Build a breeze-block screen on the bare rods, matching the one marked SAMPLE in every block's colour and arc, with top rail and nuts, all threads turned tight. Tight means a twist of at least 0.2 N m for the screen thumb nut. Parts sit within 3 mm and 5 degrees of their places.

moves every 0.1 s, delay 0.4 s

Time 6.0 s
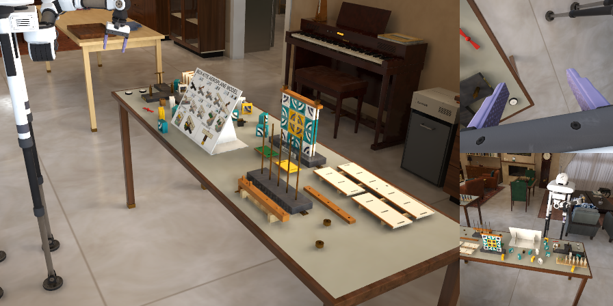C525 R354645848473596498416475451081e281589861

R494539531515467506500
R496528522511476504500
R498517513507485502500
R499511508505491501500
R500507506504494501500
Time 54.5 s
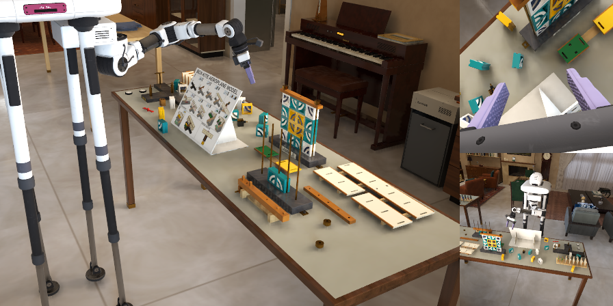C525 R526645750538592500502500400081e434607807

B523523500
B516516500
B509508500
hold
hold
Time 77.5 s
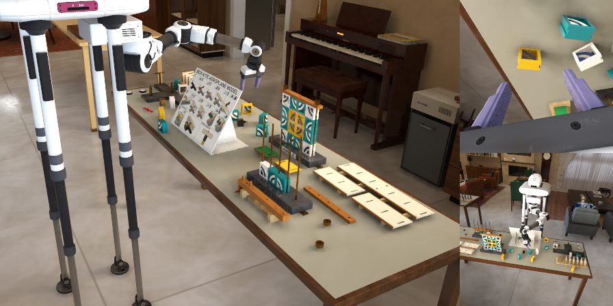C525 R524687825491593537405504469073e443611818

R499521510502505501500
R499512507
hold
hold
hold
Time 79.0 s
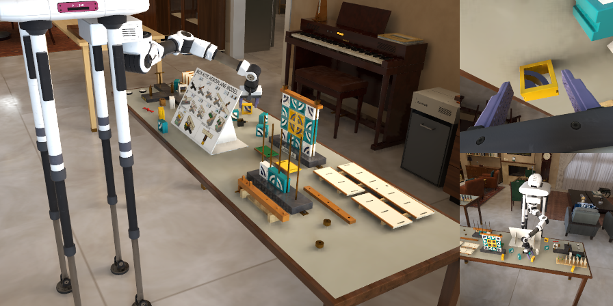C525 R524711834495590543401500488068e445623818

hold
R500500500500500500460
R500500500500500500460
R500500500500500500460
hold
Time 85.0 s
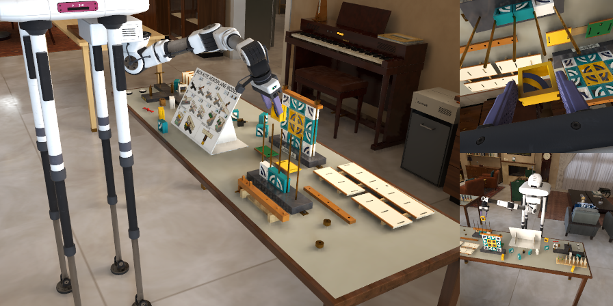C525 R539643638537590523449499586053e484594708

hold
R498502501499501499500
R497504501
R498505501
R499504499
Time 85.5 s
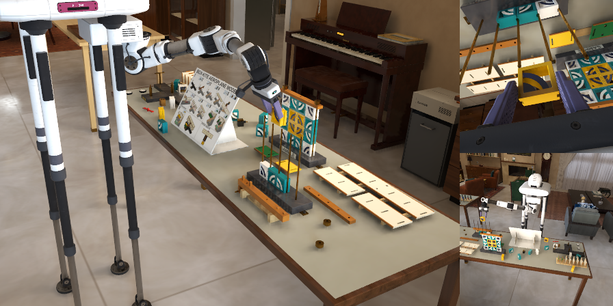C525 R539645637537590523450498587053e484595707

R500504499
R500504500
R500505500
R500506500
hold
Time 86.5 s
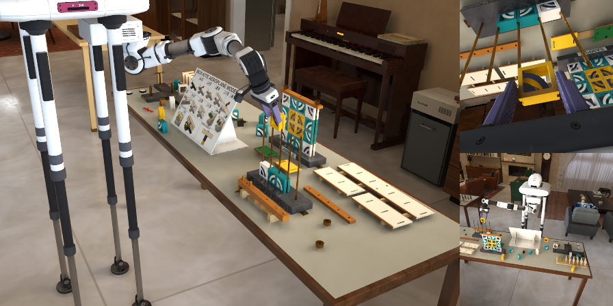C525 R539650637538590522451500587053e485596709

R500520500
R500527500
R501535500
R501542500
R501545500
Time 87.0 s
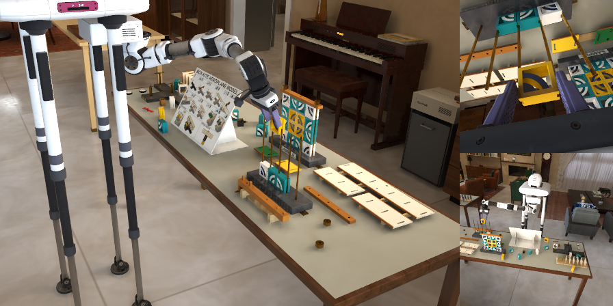C525 R539655637538590522451500587053e486599709

R501545500
R501543501
R501535500500500499500
R501527500
R500519500
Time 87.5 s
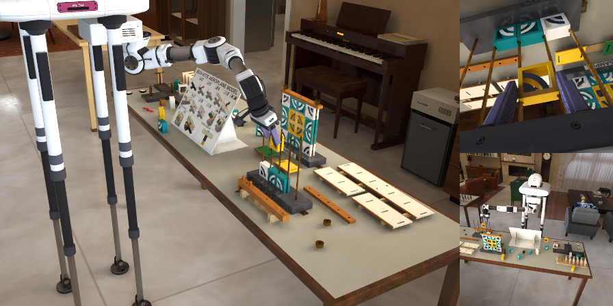C525 R538674637538590522451500587053e488609708

R500515500500500500500
R500509501
hold
R501499500
hold
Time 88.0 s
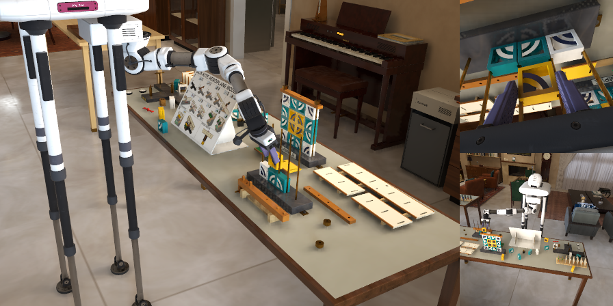C525 R538689637539590522451500587053e488615707

hold
R501500500500500500517
hold
hold
hold
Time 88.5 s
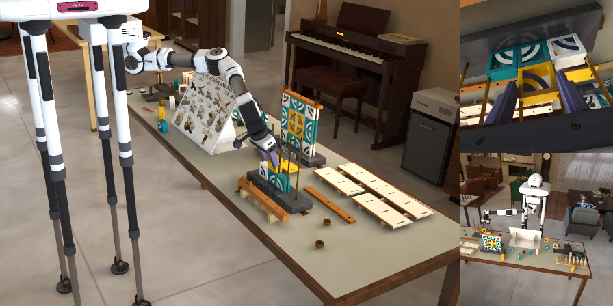C525 R538691637538590522451500587053e488616707

R499500500
hold
hold
hold
R494491496500500500503
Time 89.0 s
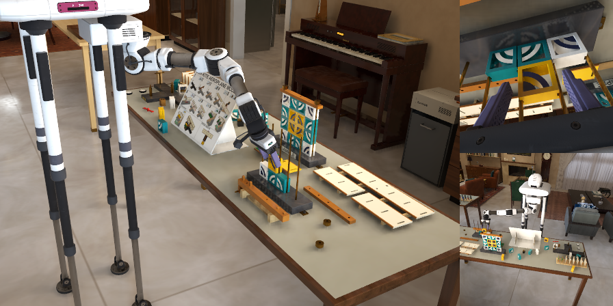C525 R538691637538590522451500587070e488616707

R487481493
R486470492
R489464495
R494453497
R495445498
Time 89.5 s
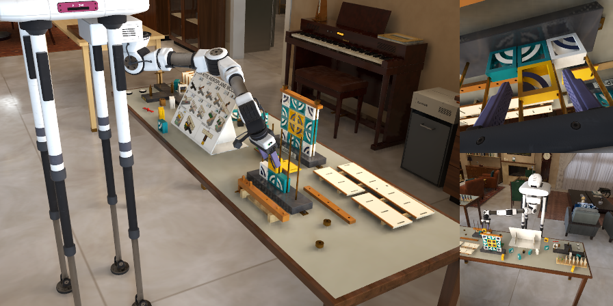C525 R537689636538590522451500587070e488614707

R497437500
R498434504499498501500
R498437517498494501500
R497444531496490502500
R496460547494485503500
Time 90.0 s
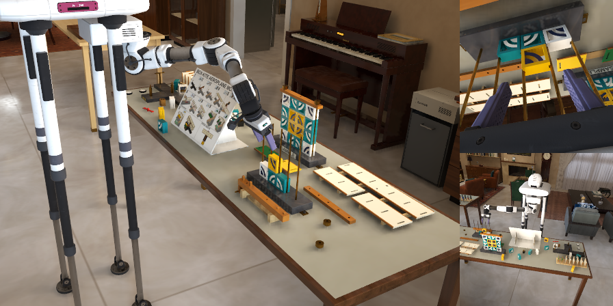C525 R533663634539590522451500587073e486601708

R496475559493480503500e505485555
R496490567494477504500
R496498570494476504500
R495502571494475504500
R494503570495475504500
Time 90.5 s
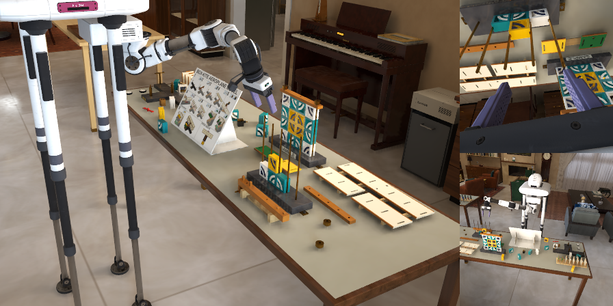C525 R531639648533592521438504578073e486588725

R494502570496475504500
R495502570496475504500
R495502571497475504500
R495502570498475505500
R494501570499475505500
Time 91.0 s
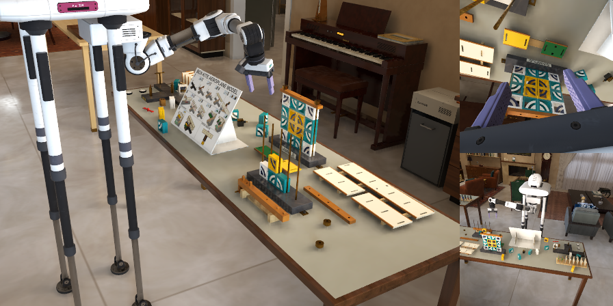C525 R529637683518596522411506546073e484586756

R495500569499475504500
R494501570500475504500
R494502569501475504500
R495507569502475504500
R495513567503476504500
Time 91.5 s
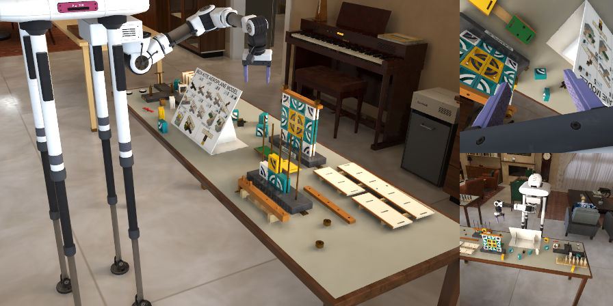C525 R526638718502598522400501504073e473585781

R495522565503477504500
R496530561504478503500
R496539557504480503500
R496545552504482503500
R496549549504483503500
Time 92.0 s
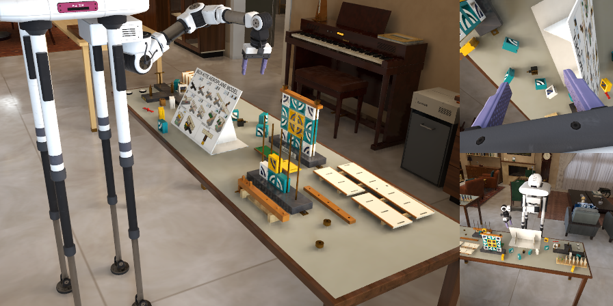C525 R523641752486597521408495461073e461588797

R497549548505484502500
R497549548506484502500
R497549547506485502500
R497549546505485502500
R496546544505485502500
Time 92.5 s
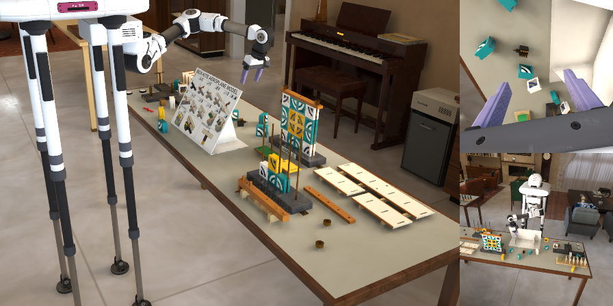C525 R521663779473594520426494433073e456598806

R497538537505488502500
R498528527504491501500
R499517517503495500500
R500510510502497500500
hold
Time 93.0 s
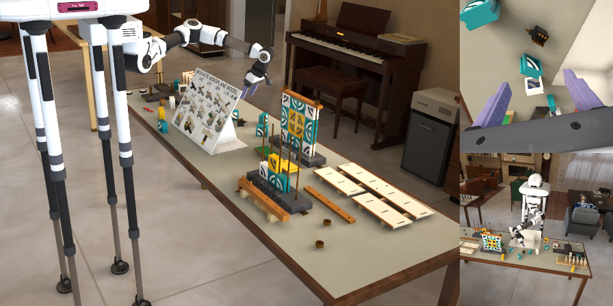C525 R519689804463591520449498414073e456611809

hold
hold
hold
R500500500
B502498500
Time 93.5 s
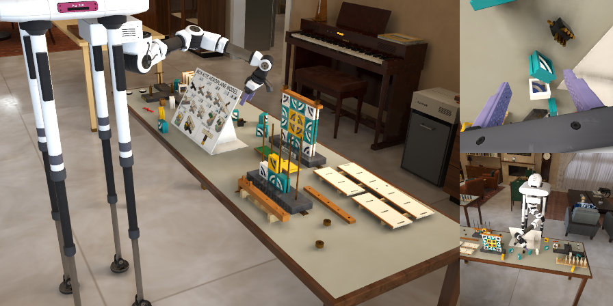C525 R519694809461590521453500411073e457614809

B508491500
B517482500
B525472501
B531466501
B534463501
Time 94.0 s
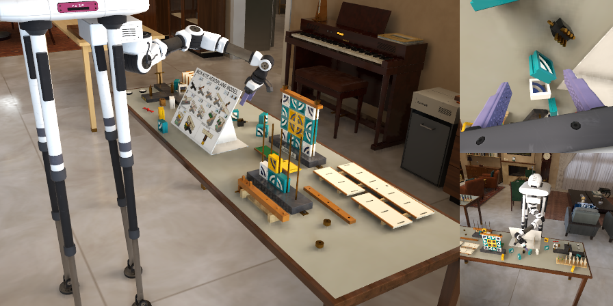C525 R519694809461590521453500412073e458614809

B533464500
B529467500
B523474500
B515483501
B507493501
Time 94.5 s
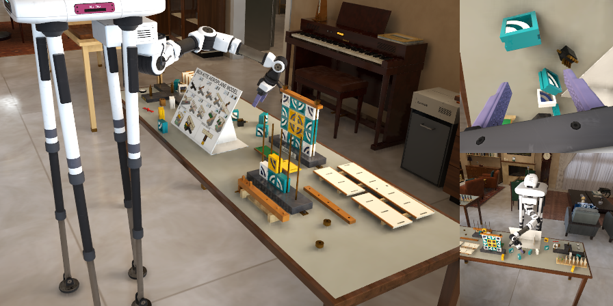C525 R539694802461590521453500412073e479614802

hold
hold
hold
hold
hold
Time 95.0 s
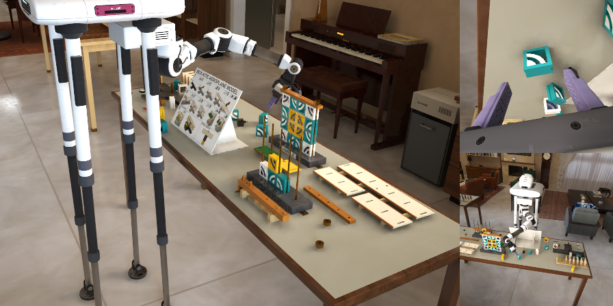C525 R551694798461590521454500411073e489614799

hold
R505506497
R509512495
R504518497
R496519502
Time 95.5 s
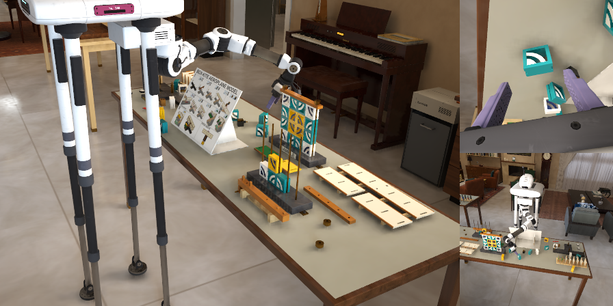C525 R551694799461590521454500411073e488614799

R493513503
R497505502
hold
hold
hold
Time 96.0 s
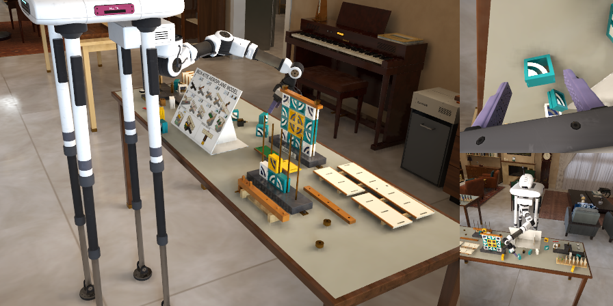C525 R551701798461590521454500411073e490618798

R496507502500501500495
R492513503500502500500
R489517504500502500500
R490516504
R491514505500501500500
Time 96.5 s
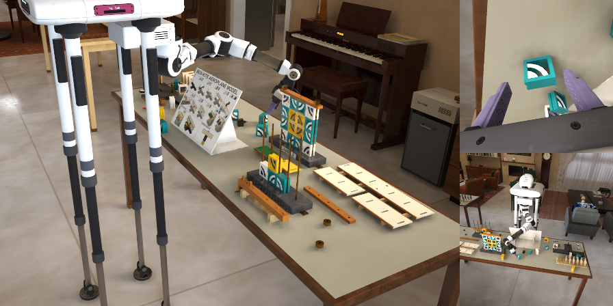C525 R551702798461590521453500412073e490618799

R493512504
R496507502
hold
R500500500
hold
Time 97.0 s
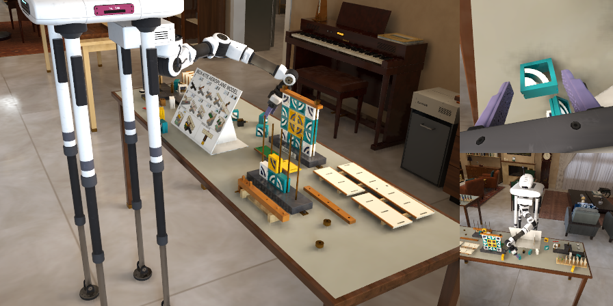C525 R546709800462590522451500413068e487621801

hold
R500500500500500500460
R500500500500500500460
R500500500500500500460
hold
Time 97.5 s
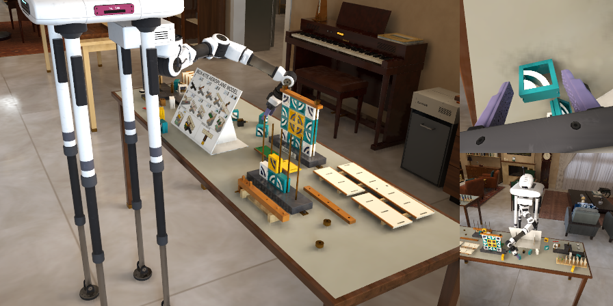C525 R546710800462590522451500413068e486621801

R500500500500500500460
R500500500500500500490
R500500500500500500490
R500500500499500500490
hold
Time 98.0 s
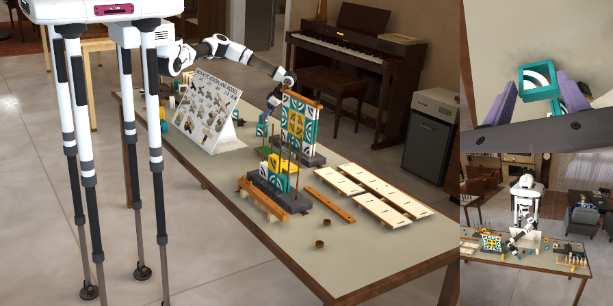C525 R546710800462590522451500413053e486621801

hold
hold
hold
hold
R500489498500499500500
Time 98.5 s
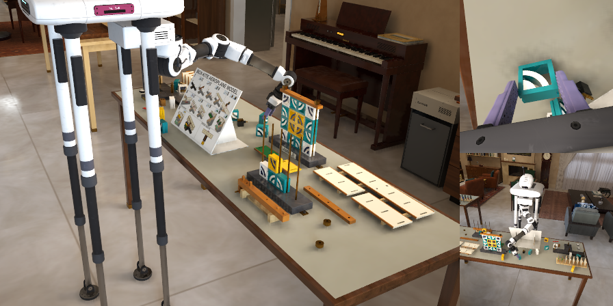C525 R546710801462590521451500413053e486621801

R500477495500498499500
R500468490500496499500
R499465486500494499500
R499465481500492499500
R499463479500490499500
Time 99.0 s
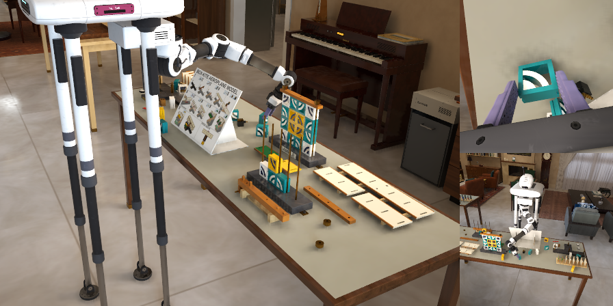C525 R546706800462590521452500412053e486619802

R499457473499488499500
R498451467499486498500
R498446463499484498500
R498444462499483499500
R498443461499483499500
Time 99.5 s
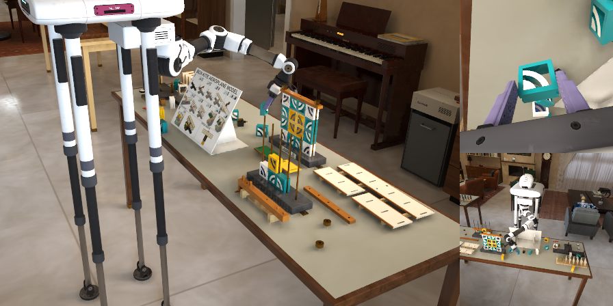C525 R545690792462591516463501407053e484609802

R498444460499483500500
R498445459499483500500
R499447457499483501500
R498453451499484501500
R498460445499486501500
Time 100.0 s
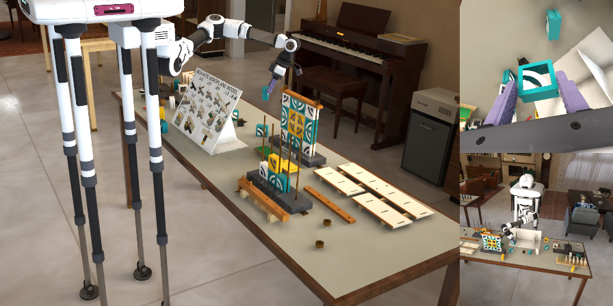C525 R544662773462592504491500400053e482595799

R497471439500488501500
R497480435500490501500e519495482
R497490433499492501500e523505484
R497497432499493501500e525505481
R497500432499494501500e528510478
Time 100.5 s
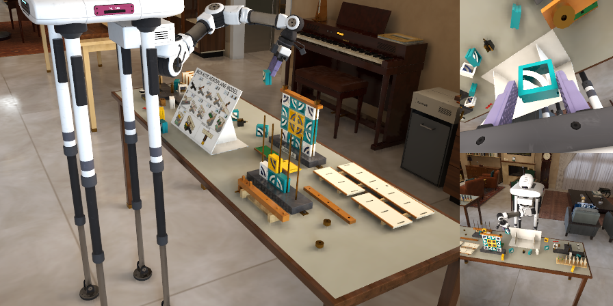C525 R543639749461592492518500402053e485583791

R497500432500494501500e529511475
R497500432499494501500
R497500432499494501500
R497500432499494501500e529511465
R497500433500494501500e528513463
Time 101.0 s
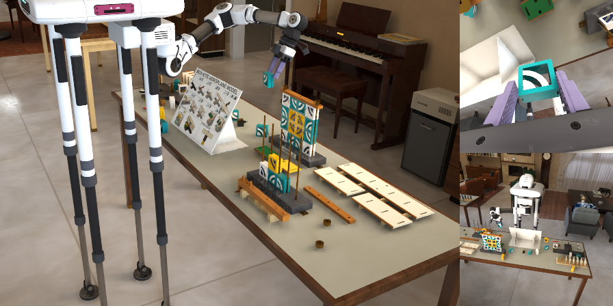C525 R542635715461591487531500405053e498587780

R497501437499495500500
R498501442499495500500
R498500454499496500500
R499501465500497500500
R499502474500498500500
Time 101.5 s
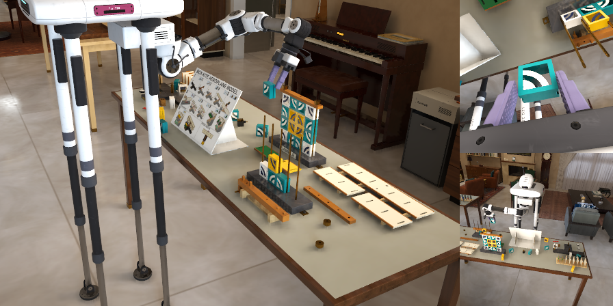C525 R540635678461590483541500409053e512590762

R499503476500498501500
R499505477499498501500
R499507478499498500500
R500511483
R500513489500499500500
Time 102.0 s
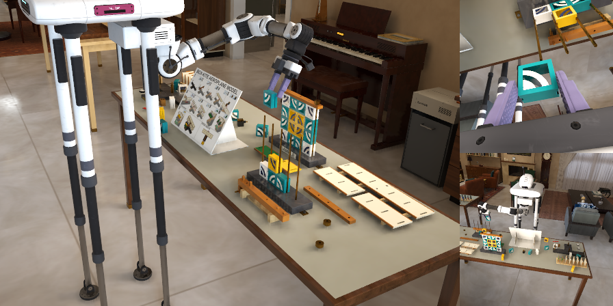C525 R539636661461590481546501411053e517590749

R500510495
hold
hold
R500500500
hold
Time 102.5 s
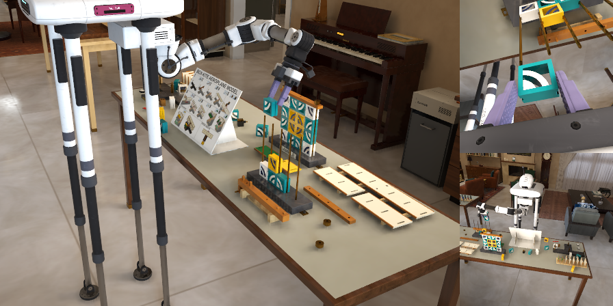C525 R539641652461590479548500412053e519592743

R500501501
R498503501
R497504501
R498505500
R500506500
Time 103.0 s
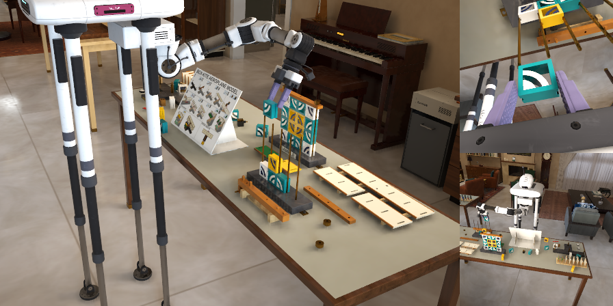C525 R539641652461590479548500412053e519592744

R500508500
R500508500
R500507501
R501505500
R501504499
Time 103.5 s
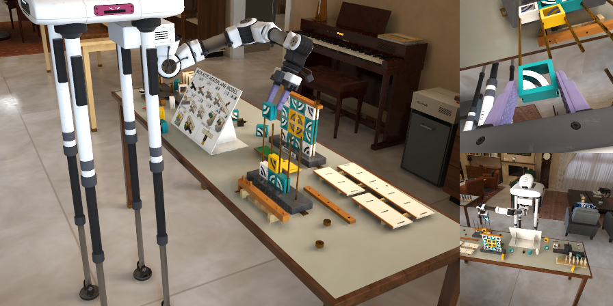C525 R538644652461590479548500412053e519594744

R501504499
R500504500
R500503501
hold
hold
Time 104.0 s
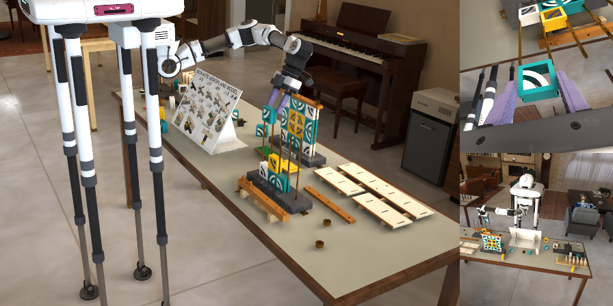C525 R538647653461590479548501412053e519595744

R500500500500499500500
hold
hold
R500506501
R500513501
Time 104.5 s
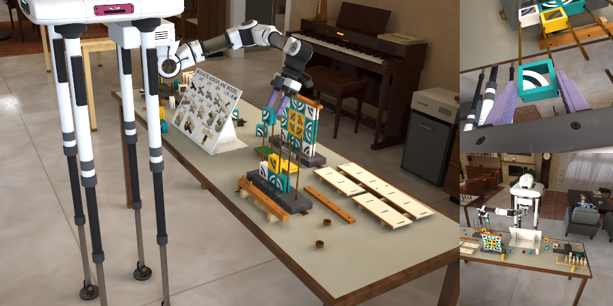C525 R538648653461590479548500412053e519595745

R500519501
R501520500
R501526500
R501534501501500500500
R501539501
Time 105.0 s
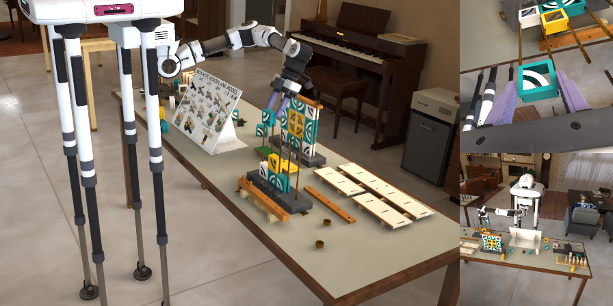C525 R538651653461590479549500413053e520597745

R501538501501500500500
R500531501
R501524501
R501519501
R501520501
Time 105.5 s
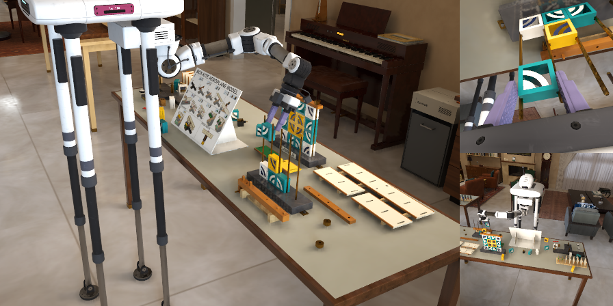C525 R538667653460589479548501412053e522605745

R501521501
R501521500500500499500
R501519500
R501516500
R501509500
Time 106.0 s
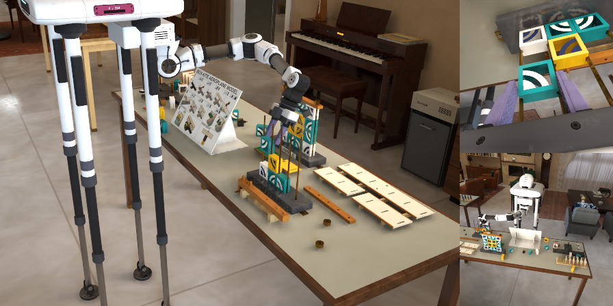C525 R538679653461589479548501412053e523610745

hold
R501501501500499500500
hold
hold
R501501500500499500517
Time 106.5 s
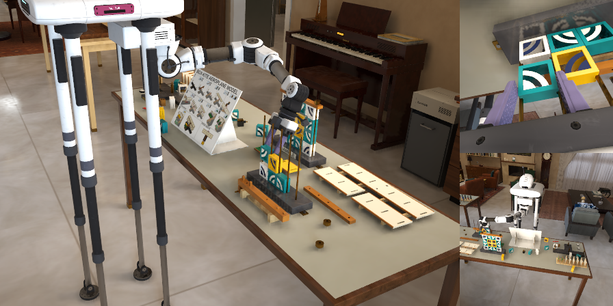C525 R538686653461590479548500412053e523613745

hold
hold
hold
hold
hold
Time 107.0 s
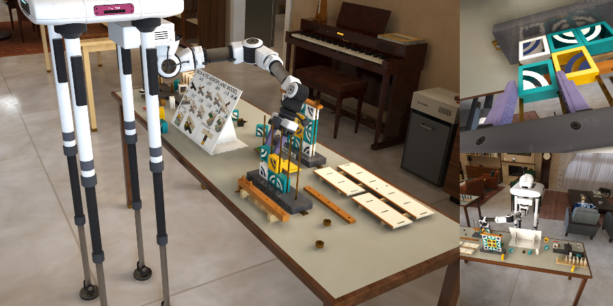C525 R538686653461589478548500412053e523614745

hold
hold
hold
R506493506501501500503
R511484513501501499500
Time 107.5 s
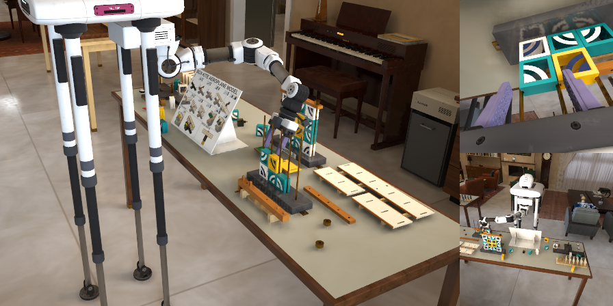C525 R538686653461589478549500413070e523614745

R511476520
R505471524500500499500
R499466529501501498500
R496462532
R493456537501502498500
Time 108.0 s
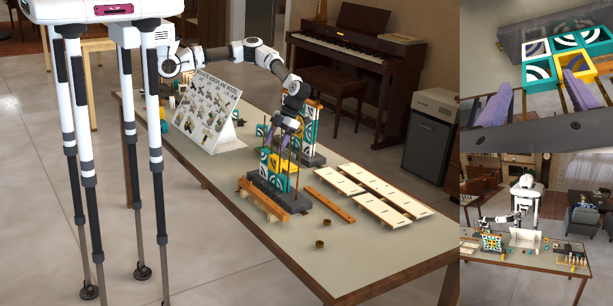C525 R541682656462590479548500412073e522610748

R491452542501502497500
R489452546502502497500
R488456549502502497500e474488540
R487463554502502497500e472497543
R487471559502503497500
